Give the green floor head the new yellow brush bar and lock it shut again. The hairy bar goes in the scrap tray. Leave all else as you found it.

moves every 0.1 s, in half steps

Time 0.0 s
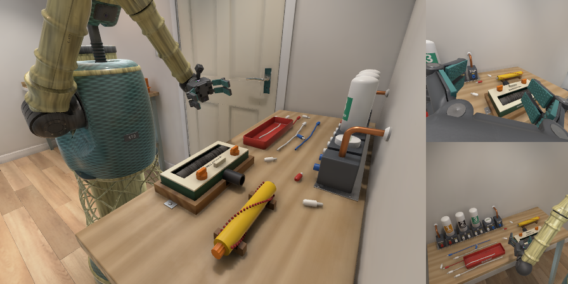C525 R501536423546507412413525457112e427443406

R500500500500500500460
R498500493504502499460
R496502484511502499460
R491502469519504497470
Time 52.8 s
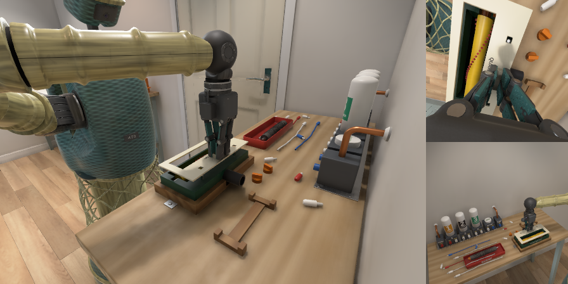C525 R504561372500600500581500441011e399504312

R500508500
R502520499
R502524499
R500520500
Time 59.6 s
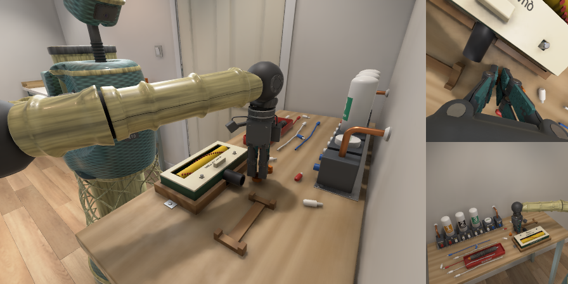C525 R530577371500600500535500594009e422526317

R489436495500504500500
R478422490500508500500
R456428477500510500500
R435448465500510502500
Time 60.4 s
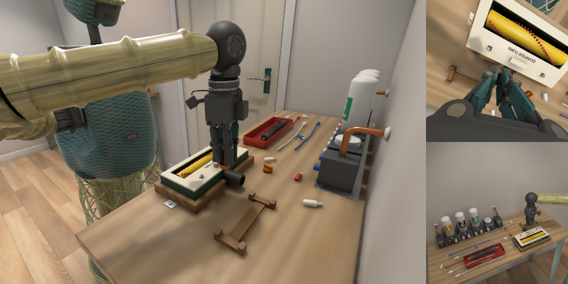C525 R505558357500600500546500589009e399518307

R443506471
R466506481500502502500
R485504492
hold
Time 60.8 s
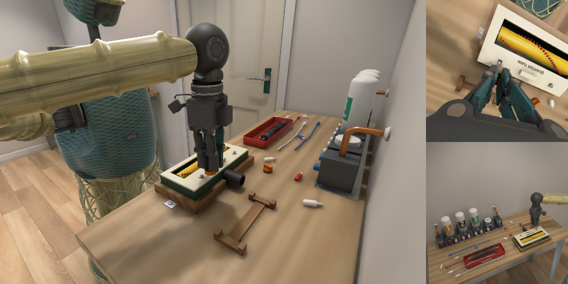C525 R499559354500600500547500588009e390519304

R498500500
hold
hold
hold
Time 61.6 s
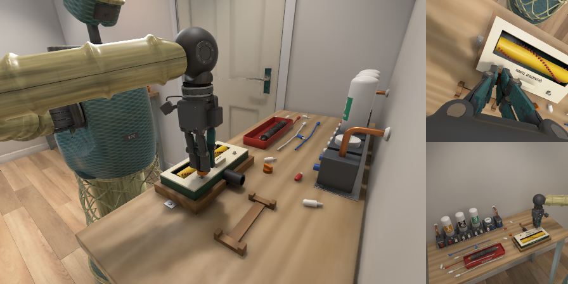C525 R494561356500600500547500588009e387519303

R495522503
R500518502e501518496
R500512502e502512499
R500508500e502504500
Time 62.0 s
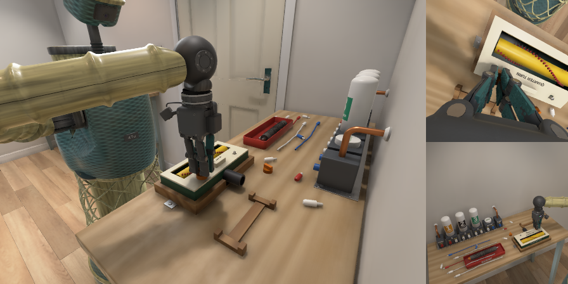C525 R493564356500600500547500588009e387521302

hold
hold
R500504500500544500500
R500504500500586500500
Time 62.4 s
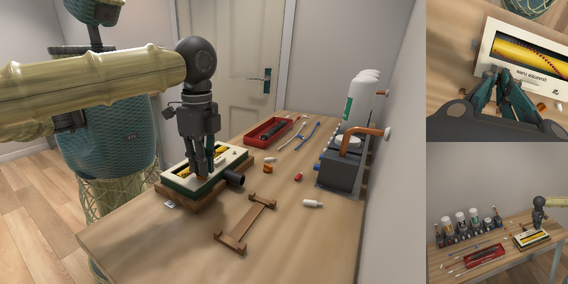C525 R493564356500600500557500582009e386520302

R500504500500604500500e495482503
R500504500500606500500
R502504500500606500500
R502504500500606500500e495482503
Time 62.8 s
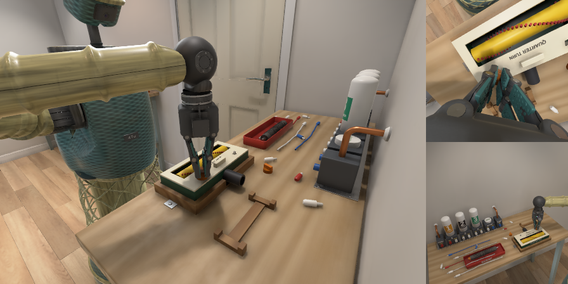C525 R493564356500600500598500519009e385515303

R502504500500606500500
R502504500500604500500
R502504500500590500500
R502504500500570500500
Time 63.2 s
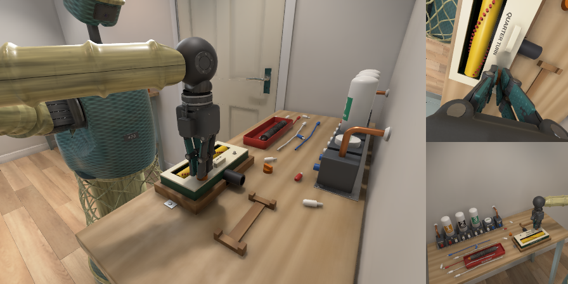C525 R493564356500600500582500443009e384510304

R502504500500544500500e500494502
hold
hold
R502504500500508498524
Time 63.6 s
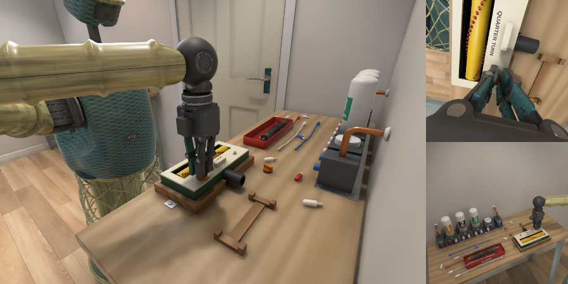C525 R493564356499600500576500435010e384510305

hold
hold
hold
hold
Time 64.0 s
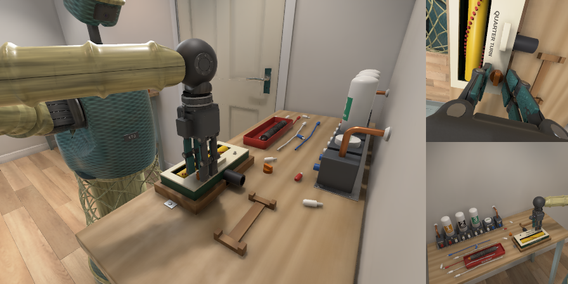C525 R493565356500600500574500433034e384510305

hold
R500488500500494500500
R502478500500486500500
R514472510500474500500
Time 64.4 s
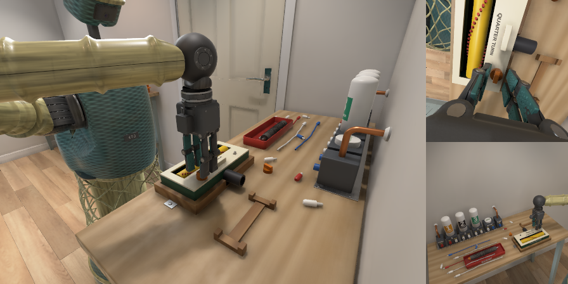C525 R494562356500600500579500438034e384509305

R531474518500466500522
R542482523498464501500
R547492526498464501500
R549496527500462500500
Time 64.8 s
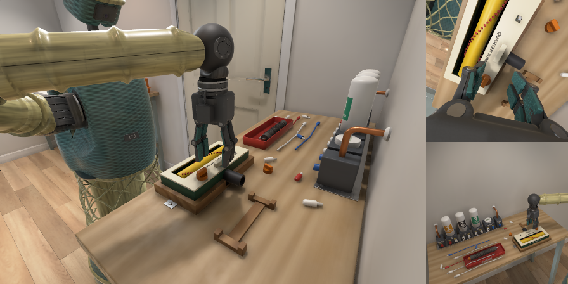C525 R501559361500600500591500458056e393508308

R551498527500462498500e554512516
R550498529500462498500e554516516
R550500529500464500500
R550500529500464500500
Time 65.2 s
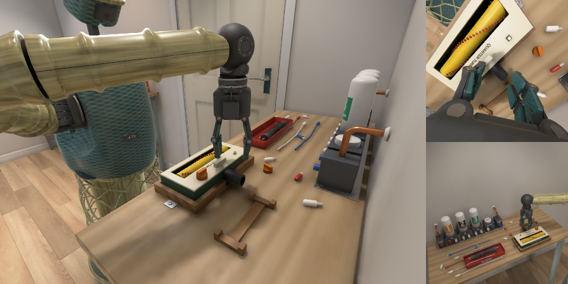C525 R514558367500600500599500489056e405510312

R550500529500462500500
R551500527500462500500
R551500527500462500500
R550500529499464498500
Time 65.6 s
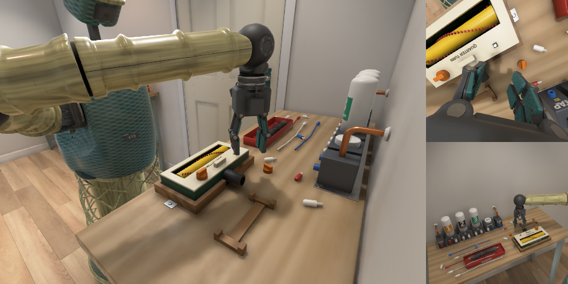C525 R524558373499600500598501517056e417511318

R548500529499464498500
R549502527500462500500
R549504527500462500500
R545508526500464498500
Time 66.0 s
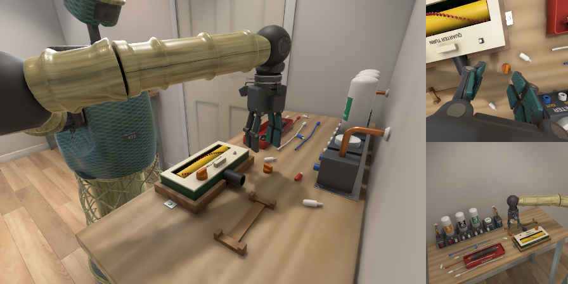C525 R535559379499600500590500544056e427513324

R539512524500468498500
R527514515500476500500
R516512508498484500500
R505506503
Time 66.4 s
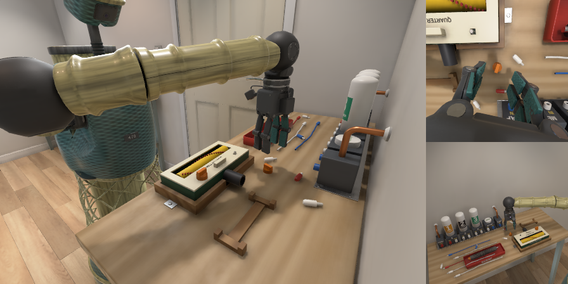C525 R540562382500600500582500557056e433515328

R500502502500498498500
hold
R500500500500500500500
hold
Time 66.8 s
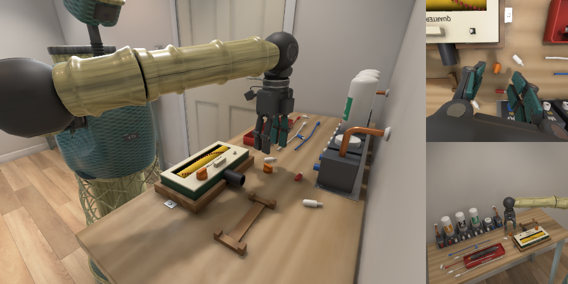C525 R540562382500600500581500558056e433515328

hold
R500516500500500500472
R500536500
R500558500e502536490
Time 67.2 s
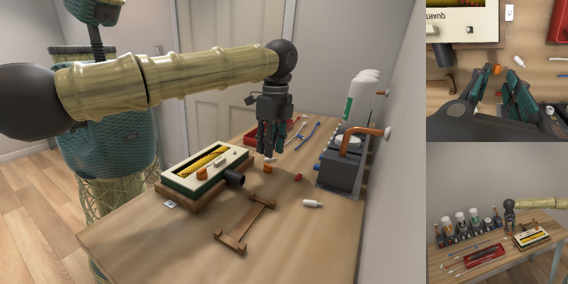C525 R540566382500600500581500558033e433517327

R500566500
R500556502
R500534502
R501514502
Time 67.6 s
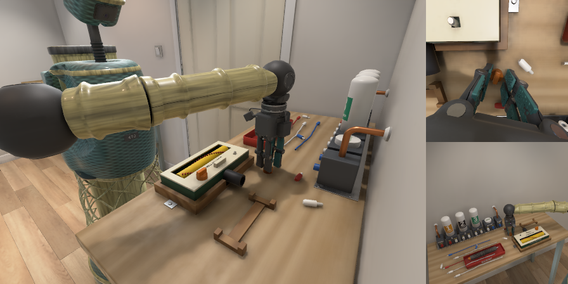C525 R540577383500600500581500558028e434523326

R500504500
R500502500
R500500500500500500472
hold
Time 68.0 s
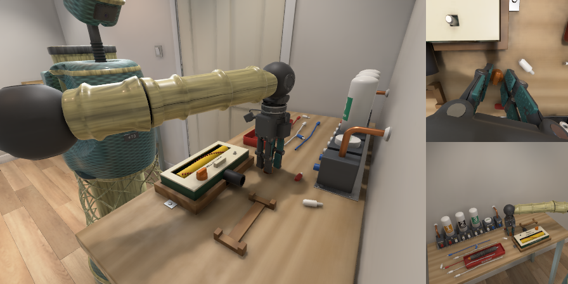C525 R540578382500600500581500558022e434524326

hold
hold
hold
hold
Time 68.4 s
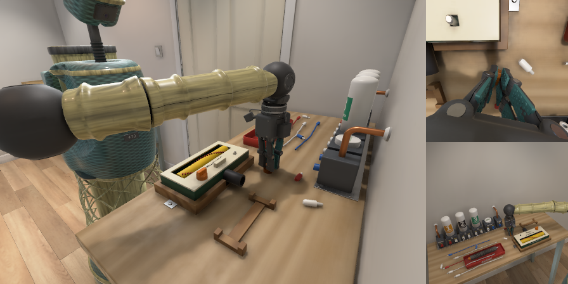C525 R540578382500600500581500558009e434524326

R498482501500498500500
R496462501500494500500
R491438502500482500500
R483426502500470500500
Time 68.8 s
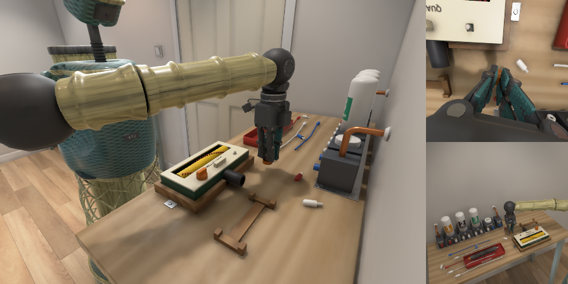C525 R539568383500600500575500566009e433520326

R468432502500466500500
R452446502500464500500
R435470504500466502500
R429490505500468502500e456506468
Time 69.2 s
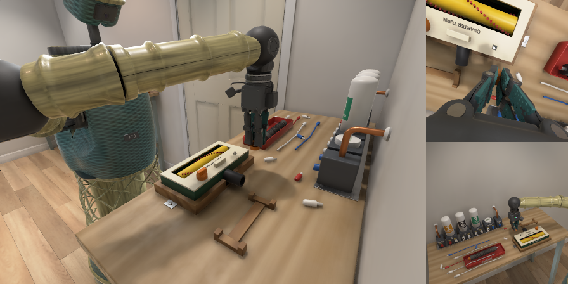C525 R528558383501600500556500583009e426515322

R441502504500476502500
R462506503501486502500
R483504504501494502500
hold
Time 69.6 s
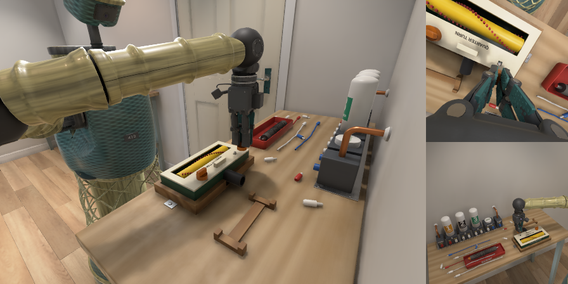C525 R521559384500600500548500588009e420516318

hold
hold
hold
hold
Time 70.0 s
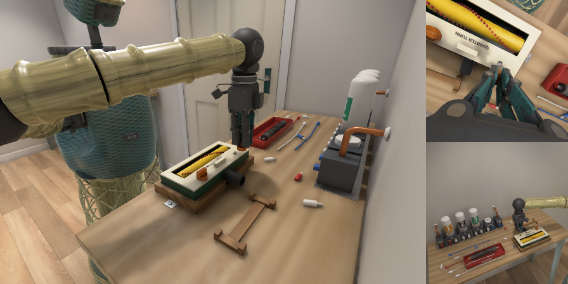C525 R521559384500600500548500588009e420516318

R485502509
R474504514
R476512513
R488520507
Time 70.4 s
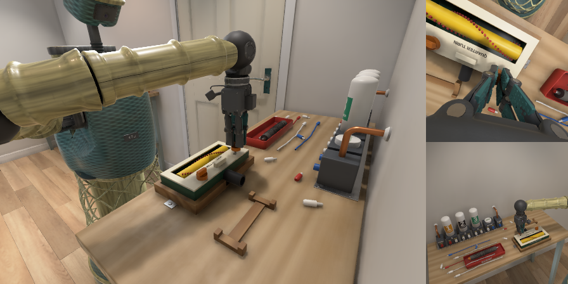C525 R516561386500600500548500588009e418517317

R497524503
R500518502500498500500
R500512502
hold
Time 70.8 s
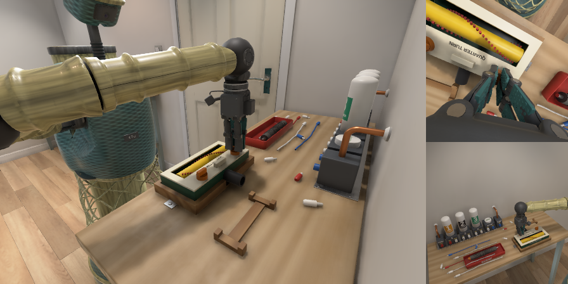C525 R516564386500600500547500588009e418518316

hold
R502504500500544500500
R502504500500586500500e494484500
R502504500500604500500
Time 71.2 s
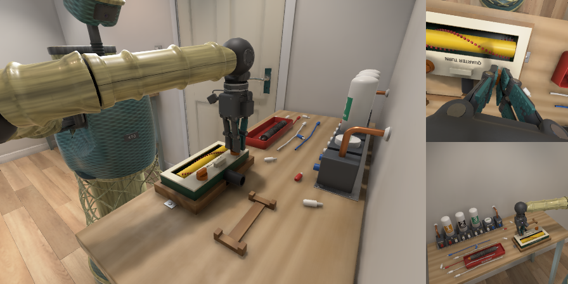C525 R516564386500600500572500570009e418516317

R502504500500604500500
R502504500500606500500e495476505
R502504500500608500500
R502504500500608498500
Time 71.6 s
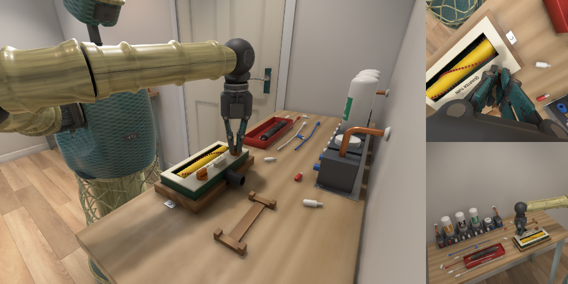C525 R516564386500600500599500489009e417510318

R502504500500606498500
R502504500500592500500e496476507
R502504500500570500500
R502504500500540500500
